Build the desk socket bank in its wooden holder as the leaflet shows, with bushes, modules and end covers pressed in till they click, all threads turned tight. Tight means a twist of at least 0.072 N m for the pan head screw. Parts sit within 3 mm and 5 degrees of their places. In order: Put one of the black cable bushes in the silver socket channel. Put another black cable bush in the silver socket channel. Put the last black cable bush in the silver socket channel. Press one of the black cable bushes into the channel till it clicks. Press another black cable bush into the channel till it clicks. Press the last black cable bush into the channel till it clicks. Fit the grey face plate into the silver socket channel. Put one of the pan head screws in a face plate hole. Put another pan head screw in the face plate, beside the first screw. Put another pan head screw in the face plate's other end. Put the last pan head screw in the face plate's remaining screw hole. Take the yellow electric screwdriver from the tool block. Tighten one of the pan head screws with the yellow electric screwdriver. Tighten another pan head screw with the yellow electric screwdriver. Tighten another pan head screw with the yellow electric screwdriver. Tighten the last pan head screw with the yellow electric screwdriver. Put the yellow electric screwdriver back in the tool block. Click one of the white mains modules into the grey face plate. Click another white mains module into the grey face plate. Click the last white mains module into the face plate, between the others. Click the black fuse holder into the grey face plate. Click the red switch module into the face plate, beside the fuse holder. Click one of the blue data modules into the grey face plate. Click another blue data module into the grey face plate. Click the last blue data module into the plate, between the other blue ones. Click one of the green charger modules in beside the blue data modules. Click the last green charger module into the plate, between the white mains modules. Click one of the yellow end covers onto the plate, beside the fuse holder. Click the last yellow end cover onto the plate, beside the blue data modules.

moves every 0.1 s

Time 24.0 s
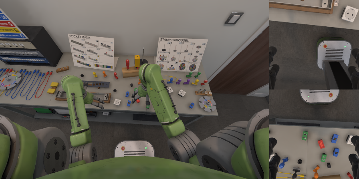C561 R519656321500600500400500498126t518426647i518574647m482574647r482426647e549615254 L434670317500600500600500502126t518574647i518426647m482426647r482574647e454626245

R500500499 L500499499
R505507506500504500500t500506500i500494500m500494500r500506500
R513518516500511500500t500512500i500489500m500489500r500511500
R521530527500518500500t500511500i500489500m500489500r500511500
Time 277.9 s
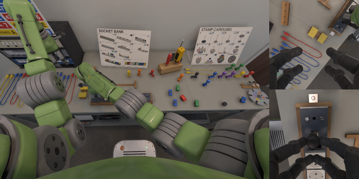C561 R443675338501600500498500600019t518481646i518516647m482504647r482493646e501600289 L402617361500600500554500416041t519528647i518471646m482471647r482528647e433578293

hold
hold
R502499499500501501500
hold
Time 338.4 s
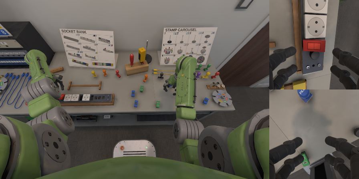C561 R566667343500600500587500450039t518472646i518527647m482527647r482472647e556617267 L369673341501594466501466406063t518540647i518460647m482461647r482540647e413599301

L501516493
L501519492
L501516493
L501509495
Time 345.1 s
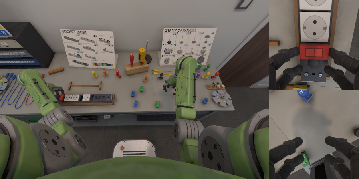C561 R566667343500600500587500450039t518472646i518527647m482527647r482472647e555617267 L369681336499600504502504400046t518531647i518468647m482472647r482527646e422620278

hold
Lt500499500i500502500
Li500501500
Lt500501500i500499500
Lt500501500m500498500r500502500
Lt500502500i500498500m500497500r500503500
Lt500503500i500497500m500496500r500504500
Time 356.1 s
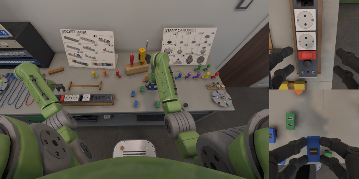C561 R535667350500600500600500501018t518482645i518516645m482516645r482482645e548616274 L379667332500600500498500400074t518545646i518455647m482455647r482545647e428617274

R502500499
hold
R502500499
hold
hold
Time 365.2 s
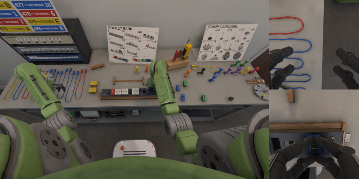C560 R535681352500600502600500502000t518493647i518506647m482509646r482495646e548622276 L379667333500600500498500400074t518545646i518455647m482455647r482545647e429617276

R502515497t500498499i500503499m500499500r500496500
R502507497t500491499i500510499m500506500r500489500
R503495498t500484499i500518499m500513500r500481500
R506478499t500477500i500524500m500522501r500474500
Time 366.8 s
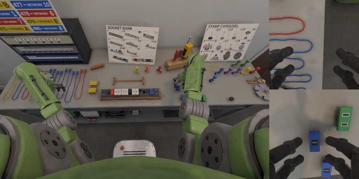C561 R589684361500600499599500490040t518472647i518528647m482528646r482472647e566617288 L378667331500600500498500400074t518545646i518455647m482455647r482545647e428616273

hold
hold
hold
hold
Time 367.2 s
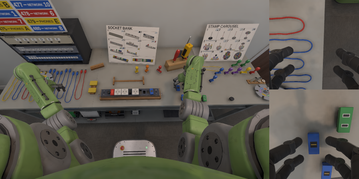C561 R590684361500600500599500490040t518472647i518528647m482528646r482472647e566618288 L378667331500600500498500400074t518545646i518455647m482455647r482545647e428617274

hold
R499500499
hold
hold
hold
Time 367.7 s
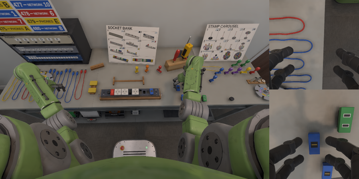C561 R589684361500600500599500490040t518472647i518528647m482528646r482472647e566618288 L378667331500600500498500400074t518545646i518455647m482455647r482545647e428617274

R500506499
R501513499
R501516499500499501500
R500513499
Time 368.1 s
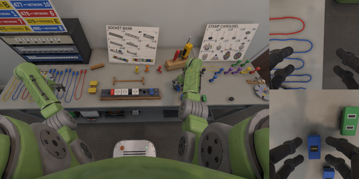C561 R589690361500600499600500490040t518472647i518528647m482528646r482472647e566619288 L378667331500600500498500400074t518545646i518455647m482455647r482545647e428617274

R500507499
R500502499
hold
hold
Rt500504500i500497500m500498500r500503500
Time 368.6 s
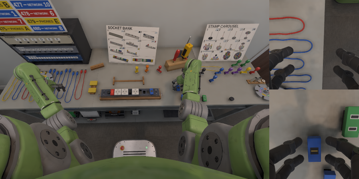C561 R589691361500600500600500491040t518472647i518528647m482528646r482472647e566620288 L378667331500600500498500400074t518545646i518455647m482455647r482545647e428617274

Rt500506500i500495500m500492500r500505500
Rt500506500i500495500m500496500r500505500
Rt500506500i500495500m500496500r500505500
Ri500495500m500496500r500505500
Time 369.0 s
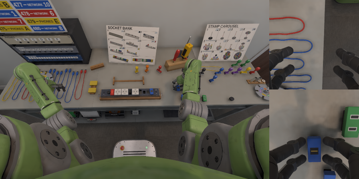C561 R589691361500600500600500491028t518479647i518523647m482523646r482478647e566620288 L378667331500600500498500400074t518545646i518455647m482455647r482545647e428617273

Rt500504499i500495499m500495499r500506499
Rt500515494i500479492m500479492r500521492
R501497499t500502500i500498500m500499500r500502500
R501483499t500507498i500490497m500491498r500509497
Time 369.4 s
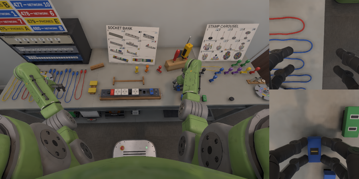C561 R589691361500600500600500491020t518483646i518519646m482518646r482482646e566619288 L378667331500600500498500400074t518545646i518455647m482455647r482545647e428617274

R500466499t500513495i500482493m500483494r500517493
R496450499t500512495i500484494m500485494r500516494
R489445497500500500500t500508497i500489496m500490496r500511496
R472454494500499500500t500505498i500492498m500493498r500507498
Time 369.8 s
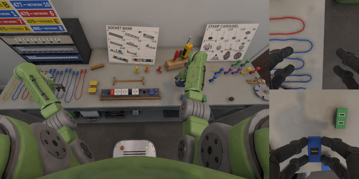C561 R587673361500600501600500491019t518483646i518518646m482518646r482483646e565614286 L378667331500600500498500400074t518545646i518455647m482455647r482545647e428617273

R455470491499498500500t500504498i500494498m500495498r500505498
R443483489499497500500t500503499i500495499m500496499r500504499
R439491489499497500500
R437496488499497501500t500507498i500490497m500491497r500509497
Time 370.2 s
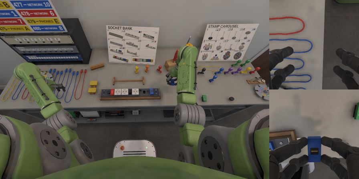C561 R566664357501600501600499494021t518482646i518519647m482519646r482482646e557613281 L379667332500600500498500400074t518545646i518455647m482455647r482545647e428617274

R437499488499497501500m500490497
R438501488500497501500m500491497
R439504488500497501500t500505498i500492497m500493498r500507498
R441509488499497501500t500504499i500494498m500495499r500505499
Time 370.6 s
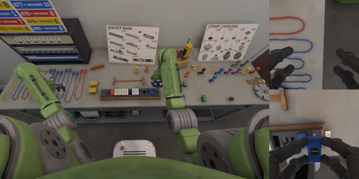C561 R541665353501600501600499499020t518483646i518519646m482518646r482483646e549615277 L379667332500600500498500400074t518545646i518455647m482455647r482545647e428617274

R445515489499497501500t500503499i500495498m500496499r500504499
R458521492500498501500i500496499m500497499r500504499
R473524494500499501500t500502499i500497499r500503499
R488516497m500498499r500502499
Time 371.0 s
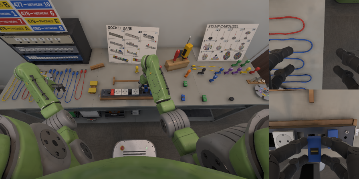C561 R523673350501600500600499502021t518482647i518519646m482519646r482482646e544619276 L379668332500600500498500400074t518545646i518455647m482455647r482545647e429617274

hold
Rt500505498i500494498m500494498r500506498
Rt500508497i500489496m500490496r500510496
Rt500510497i500486495m500487496r500513496
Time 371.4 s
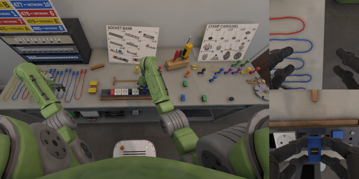C561 R521674350500600500600500502020t518483646i518519646m482518646r482482646e544620276 L379667332500600500498500400074t518545646i518455647m482455647r482545647e429617274

Rt500511496i500484494m500485495r500515495
Rt500511496i500483494m500484495r500516495
R502500499t500510496i500486495m500486495r500513495
Rt500508497i500488496m500489496r500511496
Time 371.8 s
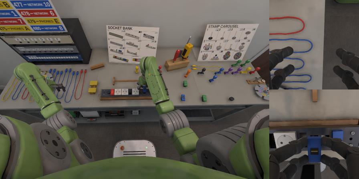C561 R522674350500600500600500502019t518483646i518518646m482518646r482483646e544620276 L379668332500600500498500400074t518545646i518455647m482455647r482545647e429617274

Rt500506498i500491497m500492497r500508497
Rt500505499i500493498m500494498r500506498
Rt500504499i500494498m500494498r500505498
R500504499500499500500m500495499
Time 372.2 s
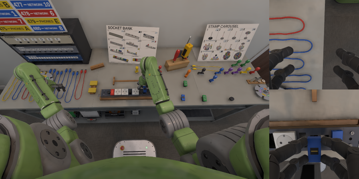C561 R522674350500600500600500502020t518483647i518519646m482518646r482482646e544620276 L379667332500600500498500400074t518545646i518455647m482455647r482545647e429617274

R500511499t500503499i500496499m500497499r500504499
R500513499t500502499i500497499m500498499r500503499
R501507500501499500500r500502499
Ri500498499
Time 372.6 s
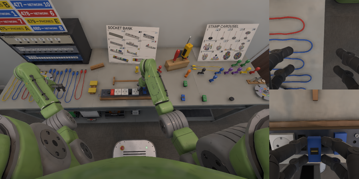C561 R522679350500600500600500503021t518482647i518519646m482519646r482482646e544622276 L379667332500600500498500400074t518545646i518455647m482455647r482545647e429617274

R501499499t500505498i500494498m500494498r500506498
Rt500508497i500488496m500489497r500511497
Rt500511496i500484494m500485495r500515495
R501500499t500511496i500483494m500484494r500515494
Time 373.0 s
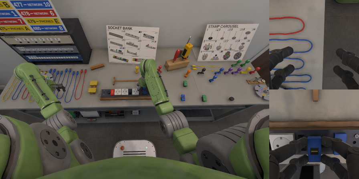C561 R522678350500600500600500503019t518483646i518518646m482518646r482483646e544622276 L379667332500600500498500400074t518545646i518455647m482455647r482545647e429617274

R501503499t500510496i500485495m500486495r500514495
R501507499t500509497i500487496m500488496r500512496
R501507499t500508497i500489496m500490496r500510496
R501504499t500507498i500490497m500491497r500509497
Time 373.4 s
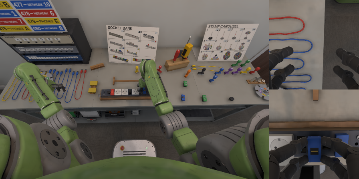C561 R522681350500600500600500503019t518483646i518518646m482518646r482483646e544622276 L379667332500600500498500400074t518545646i518455647m482455647r482545647e429617274

Rt500506498i500491497m500492497r500508497
hold
Ri500492497m500492498r500508498
Rt500503499i500496499m500496499r500504499
Rt500501500i500499500m500499500r500501500
Rt500499500i500501500m500501500r500499500
Rt500498500i500501500m500502500r500498500
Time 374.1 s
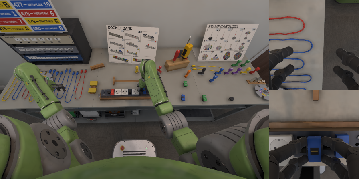C561 R522681350500600500600500503023t518482647i518520646m482520646r482481646e544623276 L379667332500600500498500400074t518545646i518455647m482455647r482545647e429617274

Rt500498500i500502500m500502500r500498500
Rt500497500i500503500m500503500r500497500
Rt500496500i500503500r500497500
Rr500497500
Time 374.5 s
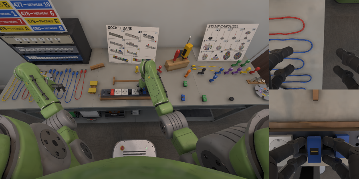C561 R522681350500600500600500503029t518478647i518523646m482522646r482478646e544623275 L379667332500600500498500400074t518545646i518455647m482455647r482545647e429617274

Rm500501500
Ri500501500m500501500
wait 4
R501497499
R501494499
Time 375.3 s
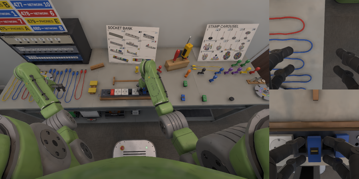C561 R522680350500600500600500503032t518477647i518524646m482523646r482477646e544623275 L379667332500600500498500400074t518545646i518455647m482455647r482545647e429617274

R501491499
R501489499
R501491499
hold
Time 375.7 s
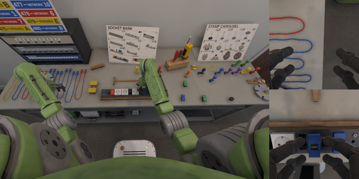C561 R522677350500600501600500503032t518477647i518524646m482523646r482477646e544621276 L379667332500600500498500400074t518545646i518455647m482455647r482545647e429617274

hold
hold
Rt500505500i500495500m500496500r500505500
hold
R501499499500501501500t500505500i500495500
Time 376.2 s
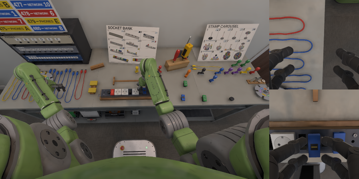C561 R522677350500600500600500503023t518481647i518520646m482520646r482480646e544621276 L379667332500600500498500400074t518545646i518455647m482455647r482545647e429617274

Rt500505500i500495500m500496500r500505500
R501500499500501500500t500505500i500495500r500505500
Rt500505500i500495500m500496500r500505500
Rt500505500i500495500m500496500r500505500
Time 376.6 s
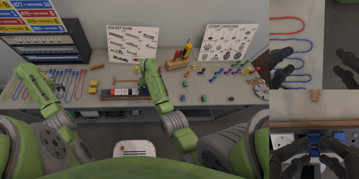C561 R522677350500600500600500502012t518487647i518514647m482516646r482486646e544621276 L379667332500600500498500400074t518545646i518455647m482455647r482545647e429617274

R501501499t500505500i500495500m500496500r500505500
R501505499t500505500i500495500m500496500r500505500
R501510499t500505500i500495500m500496500r500505500
R501513499t500505500i500495500m500496500r500505500
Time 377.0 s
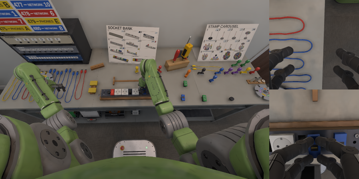C561 R522679350500600500600500502000t518494647i518509647m482512646r482491647e544622276 L379667332500600500498500400074t518545646i518455647m482455647r482545647e429617274

R502516499i500495500m500496500r500505500
R502517499m500496500
R502520499i500496500m500496501
R502517498m500496501
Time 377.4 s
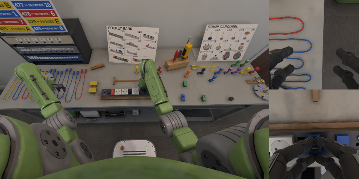C560 R521681352500600502600500502000t518495647i518508647m482509646r482494646e544623278 L379667333500600500498500400074t518545646i518455647m482455647r482545647e429617276

hold
Ri500498499m500499500r500501500
Rt501516492i500478488m500479489r500521489
R502516498t501522487i500469481m500470482r500530481
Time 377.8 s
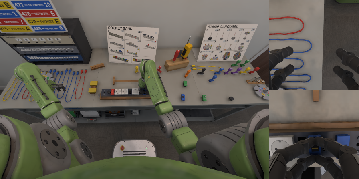C561 R521681351500600501600500502000t518496646i518507646m482507645r482496645e544623278 L379667332500600500498500400074t518545646i518455647m482455647r482545647e429617275

R503506498t501511492i500480488m500482489r500517489
R505494498t501491499i500503498m500503499r500494499
R509477498499501500500t500478501i500519501m500519501r500478501
R516463497t500479502i500522502m500521502r500477502
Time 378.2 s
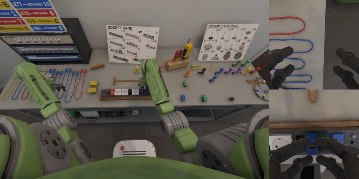C561 R523675349500600500600500501018t518482646i518515645m482516645r482485645e544622275 L379667331500600500498500400074t518545646i518455647m482455647r482545647e429616273

R536468493500502500500
R556480490500504500500
R568490490499505500500
R571494491499505500500m500501500r500499500
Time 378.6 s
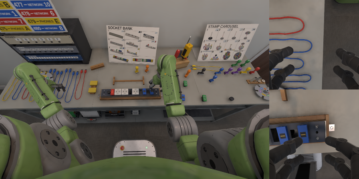C561 R546668347499600501600501496039t518473647i518527647m482527646r482473646e550619271 L379667332500600500498500400074t518545646i518455647m482455647r482545647e429616274

R570498491499504499500
R570500491500504499500
R570503490500505499500
R569507490500505499500
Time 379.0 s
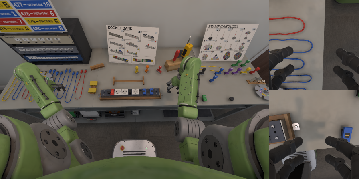C561 R574669343499600500599501490039t518473647i518527647m482528646r482472646e557618268 L379667332500600500498500400074t518545646i518455647m482455647r482545647e428616274

R564518490499504499500
R556529492500504499500
R538536494500504499500
R521535497
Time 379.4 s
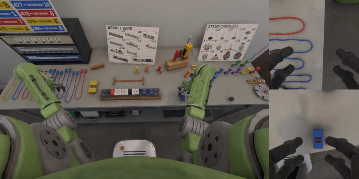C561 R593681340498600500599501484039t518473647i518527647m482528646r482472646e563621270 L378667332500600500498500400074t518545646i518455647m482455647r482545647e428616274

R509522498
R503508498501501498500
hold
R500500499
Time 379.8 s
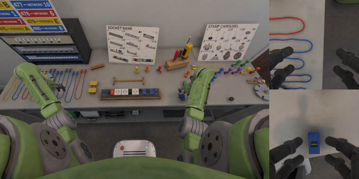C561 R595684340500600500599500483039t518473647i518527647m482528646r482472646e563623270 L379667332500600500498500400074t518545646i518455647m482455647r482545647e428616274

R501501499
R501507500
R501513500
R500515500500499500500
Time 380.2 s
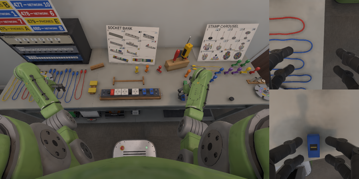C561 R595688340500600500599500483039t518473647i518527647m482528646r482472646e563624270 L378667332500600500498500400074t518545646i518455647m482455647r482545647e428617274

R500512499
R500507499
hold
hold
Rt500504500i500497500m500498500r500503500
